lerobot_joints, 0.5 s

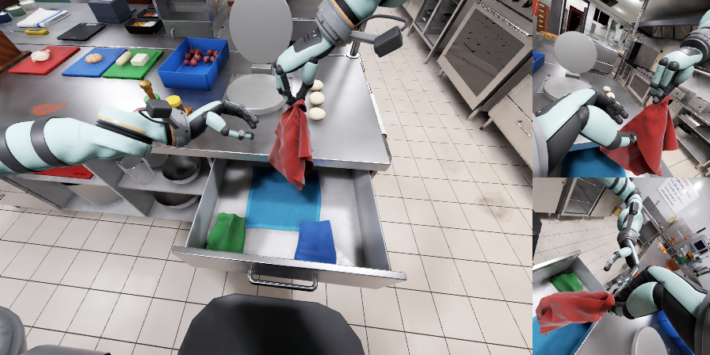R joints 140 46 -123 89 -21 57 98, 483 -2 1097, 0 0 -100, -9 100 0, 0, tips 13 30 105, 16 41 105, 4 31 102. L joints 64 80 -56 133 49 -22 128, 453 73 1059, -5 -93 -37, -100 6 0, 24, tips 13 -21 105, 18 -58 105, 4 -57 105. Torso joints 215. Base. Head 6 46. Camera 155 9 1326, 57 7 -82, 10 -100 -2
{"right_j1.pos": 140.3, "right_j2.pos": 45.9, "right_j3.pos": -122.9, "right_j4.pos": 89.1, "right_j5.pos": -21.4, "right_j6.pos": 56.8, "right_j7.pos": 97.7, "right_grip.pos": 0, "right_thumb_x.pos": 12.6, "right_thumb_y.pos": 30.4, "right_thumb_z.pos": 105.5, "right_index_x.pos": 15.9, "right_index_y.pos": 40.7, "right_index_z.pos": 104.9, "right_middle_x.pos": 4.2, "right_middle_y.pos": 31.5, "right_middle_z.pos": 101.8, "left_j1.pos": 64.3, "left_j2.pos": 80.1, "left_j3.pos": -56.0, "left_j4.pos": 133.2, "left_j5.pos": 49.0, "left_j6.pos": -22.1, "left_j7.pos": 128.4, "left_grip.pos": 29, "left_thumb_x.pos": 12.7, "left_thumb_y.pos": -21.1, "left_thumb_z.pos": 104.6, "left_index_x.pos": 17.6, "left_index_y.pos": -57.6, "left_index_z.pos": 105.3, "left_middle_x.pos": 3.6, "left_middle_y.pos": -57.2, "left_middle_z.pos": 105.3, "t1.pos": 214.7, "forward.pos": 0.0, "left.pos": 0.0, "turn_left.pos": 0.0, "pan.pos": 5.6, "tilt.pos": 45.8}

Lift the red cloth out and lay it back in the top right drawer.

{"right_j1.pos": 147.5, "right_j2.pos": 46.4, "right_j3.pos": -129.8, "right_j4.pos": 97.4, "right_j5.pos": -16.5, "right_j6.pos": 41.4, "right_j7.pos": 116.5, "right_grip.pos": 0, "right_thumb_x.pos": 14.9, "right_thumb_y.pos": 53.0, "right_thumb_z.pos": 96.1, "right_index_x.pos": 16.5, "right_index_y.pos": 27.8, "right_index_z.pos": 99.6, "right_middle_x.pos": 4.6, "right_middle_y.pos": 31.6, "right_middle_z.pos": 101.9, "left_j1.pos": 64.3, "left_j2.pos": 80.1, "left_j3.pos": -56.0, "left_j4.pos": 133.2, "left_j5.pos": 49.0, "left_j6.pos": -22.1, "left_j7.pos": 128.4, "left_grip.pos": 29, "left_thumb_x.pos": 12.6, "left_thumb_y.pos": -21.3, "left_thumb_z.pos": 104.5, "left_index_x.pos": 17.6, "left_index_y.pos": -57.0, "left_index_z.pos": 105.5, "left_middle_x.pos": 3.6, "left_middle_y.pos": -57.1, "left_middle_z.pos": 105.3, "t1.pos": 214.7, "forward.pos": 0.2, "left.pos": 0.0, "turn_left.pos": 0.0, "pan.pos": 5.7, "tilt.pos": 45.8}
